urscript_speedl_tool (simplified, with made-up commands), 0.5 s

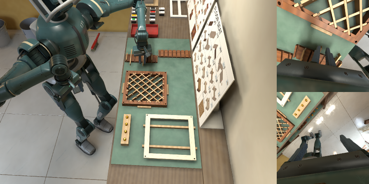R -307 869 649, 0 100 0, -55 0 -84, 110. L 2 1142 1140, 0 100 0, -99 0 -14, 18. Base. Camera 2057, -2 79 62, 100 2 0

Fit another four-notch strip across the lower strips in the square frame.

right: speedl(in_tool([0.000, 0.000, 0.000, 0.00, 0.00, 0.00]), a=5)
right: rq_move(0)
left: speedl(in_tool([-0.125, -0.026, 0.003, 0.02, 0.00, 0.34]), a=5)
left: rq_move(214)
set_base([0.000, 0.000, 0.000])
